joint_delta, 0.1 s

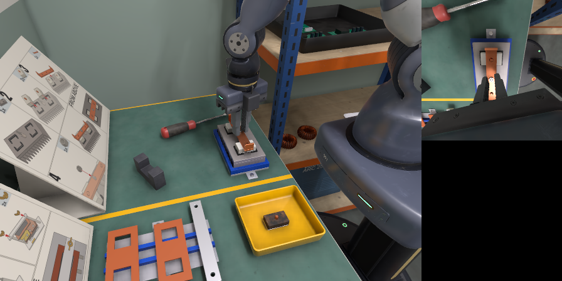R joints 38 34 118 0 28 -143, 306 -192 74, 0 0 -100, -97 -25 0, 15. Torso joints 535. Base. Camera 510 293 471, -19 -74 -64, -96 28 -3

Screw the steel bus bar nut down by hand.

R500501499500500500485 B500500500
